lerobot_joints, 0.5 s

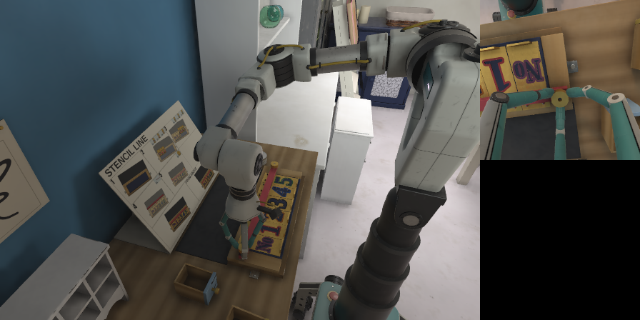R joints 81 -2 -102 87 -99 79 -146, 366 186 58, 0 -1 -100, 55 84 0, 22, tips 0 -17 199, 15 9 200, -15 9 199. Torso joints 411. Base. Camera 176 634 716, 32 -73 -60, -92 -39 -2
{"j1.pos": 81.3, "j2.pos": -1.8, "j3.pos": -101.6, "j4.pos": 87.0, "j5.pos": -99.3, "j6.pos": 78.7, "j7.pos": -146.0, "grip.pos": 12, "thumb_x.pos": 0.0, "thumb_y.pos": -17.0, "thumb_z.pos": 199.4, "index_x.pos": 14.8, "index_y.pos": 9.3, "index_z.pos": 199.6, "middle_x.pos": -14.7, "middle_y.pos": 9.2, "middle_z.pos": 199.2, "t1.pos": 411.1, "forward.pos": 0.0, "left.pos": 0.0, "turn_left.pos": 0.0}

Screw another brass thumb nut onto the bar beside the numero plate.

{"j1.pos": 77.5, "j2.pos": -1.0, "j3.pos": -97.4, "j4.pos": 87.2, "j5.pos": -103.3, "j6.pos": 82.6, "j7.pos": -75.9, "grip.pos": 4, "thumb_x.pos": 0.0, "thumb_y.pos": -6.8, "thumb_z.pos": 196.6, "index_x.pos": 2.4, "index_y.pos": 1.5, "index_z.pos": 195.5, "middle_x.pos": -4.6, "middle_y.pos": 0.3, "middle_z.pos": 195.2, "t1.pos": 411.3, "forward.pos": 0.0, "left.pos": 0.0, "turn_left.pos": 0.0}
